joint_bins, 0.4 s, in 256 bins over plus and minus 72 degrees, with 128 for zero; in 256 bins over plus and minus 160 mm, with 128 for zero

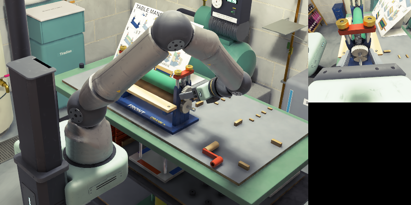R joints 74 38 49 114 26 70 -130, 420 -73 157, 1 86 -51, 100 0 1, 59. Torso joints 526. Base. Camera -645 -963 904, 62 61 -50, 71 -70 2

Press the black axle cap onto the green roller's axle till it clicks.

129 128 128 115 124 136 126 137 128 128 128 128
